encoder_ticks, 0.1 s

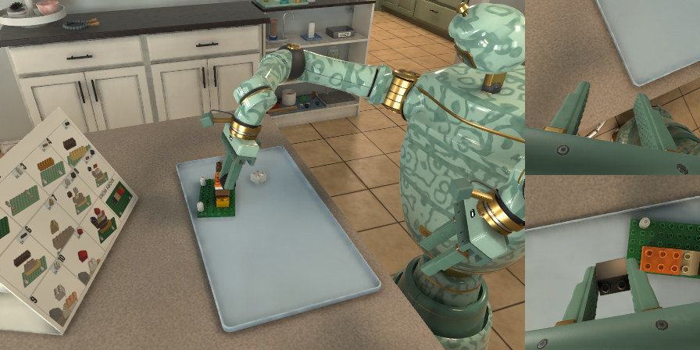R joints 115 42 -97 91 -126 100 27, 603 -241 134, 33 -6 -94, -14 -99 1, 31. L joints 77 60 -37 134 -125 110 -12, 427 195 187, 40 -41 -82, -71 -71 0, 50. Torso joints 283. Base. Camera 923 513 707, -40 -72 -57, -88 48 0
3358,2522,949,3086,609,3189,2353,31,2929,2727,1632,3570,630,3300,1917,50,283,0,0,2048

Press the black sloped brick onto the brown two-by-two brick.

3362,2565,957,3097,649,3164,2232,0,2930,2727,1631,3571,630,3301,1917,50,283,0,0,2048
